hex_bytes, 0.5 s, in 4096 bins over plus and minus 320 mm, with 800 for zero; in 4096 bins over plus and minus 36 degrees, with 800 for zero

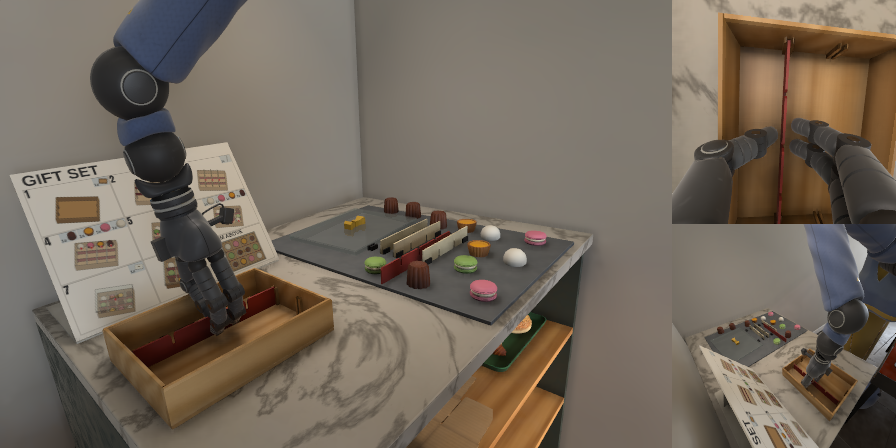R -210 328 589, 16 99 5, 71 -8 -70, 16, tips 0 -20 176, 15 19 178, -15 18 178. Base. Camera 1225, -2 30 95, 100 6 0

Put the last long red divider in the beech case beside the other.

90F852723800800800E4C8008008008008008008008008007FF8007FD
